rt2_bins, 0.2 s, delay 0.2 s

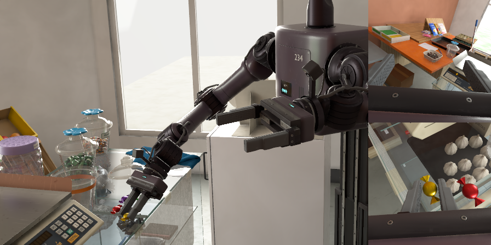R 602 -91 16, 71 32 -63, 41 -91 0, 26. L 514 449 376, 100 -2 -7, -2 -99 13, 110. Base. Camera 884 1260 638, -31 -91 -26, -94 34 -6

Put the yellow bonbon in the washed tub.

0 128 128 131 127 130 127 206 128 128 128 128 128 128 0 128 128 128
